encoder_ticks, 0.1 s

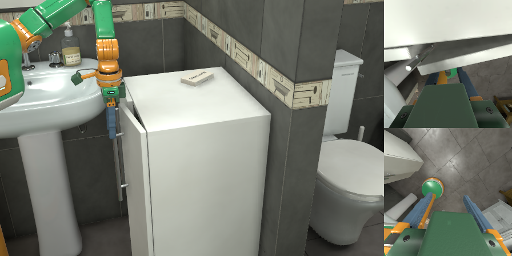R joints 149 46 -128 83 -54 104 -152, 346 -252 1098, 0 0 -100, 0 -100 0, 80. L joints -39 133 19 123 -70 50 -89, 301 223 886, -3 -3 -100, 70 -72 0, 44. Torso joints 773. Camera 997 -604 1456, -42 78 -47, 88 47 0
3747,2571,591,2994,1436,3232,320,80,1603,3561,2264,3444,1253,2622,1033,44,773

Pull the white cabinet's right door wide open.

3747,2571,591,2994,1436,3232,320,80,1600,3558,2265,3431,1258,2628,1019,4,773
